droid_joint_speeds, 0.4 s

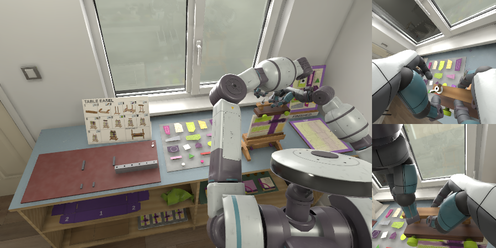R joints 95 48 -42 100 82 -60 49, 821 -142 368, -2 71 -70, 99 10 8, 9, tips 24 38 153, 25 77 154, 9 56 79. L joints 148 1 -107 68 90 -111 107, 802 -77 399, -15 12 -98, -59 -81 -1, 30, tips 24 -23 136, 24 -93 138, 9 -54 93. Torso joints 378. Base. Camera -215 347 1112, 75 0 -67, 2 -100 2

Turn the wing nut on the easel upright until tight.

[0.00, 0.00, 0.00, 0.00, 0.00, 0.00, 0.00, 1.00, 0.000, 0.000, 0.000, 0.000, 0.000, 0.000, 0.000, 0.000, 0.000, 0.01, 0.00, 0.01, -0.01, 0.00, -0.01, -0.01, 0.60, 0.000, 0.019, 0.031, -0.003, -0.018, 0.030, 0.000, 0.000, 0.000, 0.000, 0.000, 0.000, 0.000]
